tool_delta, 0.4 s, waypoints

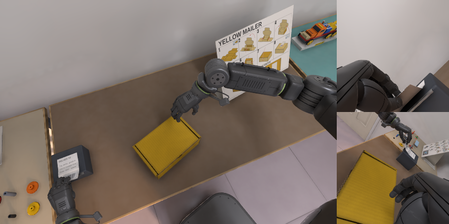R 48 626 309, 1 100 -3, -92 0 -39, 50, tips 13 9 104, 17 71 105, 3 71 105, -10 71 102, -23 73 92. L -370 687 93, -40 67 63, 24 74 -63, 0, tips 13 -34 104, 18 -43 104, 3 -42 105, -11 -40 102, -23 -40 92. Base. Camera 793, -2 89 46, 100 3 0

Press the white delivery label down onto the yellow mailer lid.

R500501500t500500500i500500500m500500500r500500500l500500501 L504434463494500500500t502487495i500504499m500505497r501502499l500500500 B500500500
